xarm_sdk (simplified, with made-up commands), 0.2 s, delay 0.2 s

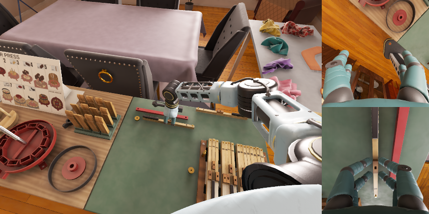R 508 -260 37, 0 0 -100, 80 -60 0, 12, tips 19 -14 131, 19 14 131, -19 15 131, -19 -15 131. L 339 408 371, 0 0 -100, 0 -100 0, 112, tips 19 66 131, 19 -66 131, -19 -66 131, -19 66 131. Base. Camera 122 -30 729, 56 -25 -79, -41 -91 0
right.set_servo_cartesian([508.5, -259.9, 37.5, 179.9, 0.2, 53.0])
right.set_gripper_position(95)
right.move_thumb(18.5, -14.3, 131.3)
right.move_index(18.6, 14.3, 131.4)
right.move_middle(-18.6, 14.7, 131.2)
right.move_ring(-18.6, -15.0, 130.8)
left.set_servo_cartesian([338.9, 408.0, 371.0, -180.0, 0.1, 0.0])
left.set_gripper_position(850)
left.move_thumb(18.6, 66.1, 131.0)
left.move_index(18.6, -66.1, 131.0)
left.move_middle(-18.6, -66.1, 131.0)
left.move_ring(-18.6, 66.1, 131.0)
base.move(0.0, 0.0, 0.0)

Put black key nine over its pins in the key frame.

right.set_servo_cartesian([509.2, -260.3, 33.3, 179.8, 0.2, 53.1])
right.set_gripper_position(0)
right.move_thumb(18.5, -8.4, 129.6)
right.move_index(18.6, 6.5, 128.8)
right.move_middle(-18.6, 7.1, 129.4)
right.move_ring(-18.6, -8.8, 129.0)
left.set_servo_cartesian([338.6, 408.0, 371.0, -180.0, 0.1, 0.0])
base.move(0.0, 0.1, 0.0)
